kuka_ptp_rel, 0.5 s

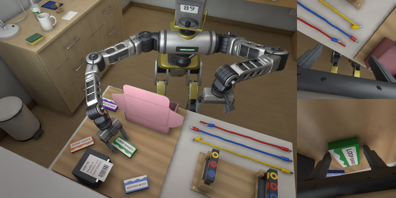R joints 83 60 -89 75 -68 61 -49, 557 -321 750, 30 46 -84, -84 54 0, 76. L joints 112 25 -93 86 110 -98 62, 458 87 913, 0 0 -100, 0 -100 0, 110. Torso joints 218. Base. Camera 951 -162 1595, -62 -3 -78, -5 100 -1

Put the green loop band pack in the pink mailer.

R: PTP_REL {A1 -0.18, A2 -0.08, A3 -0.07, A4 0.12, A5 -0.18, A6 -0.43, A7 0.37}
R: GRIP(69.8)
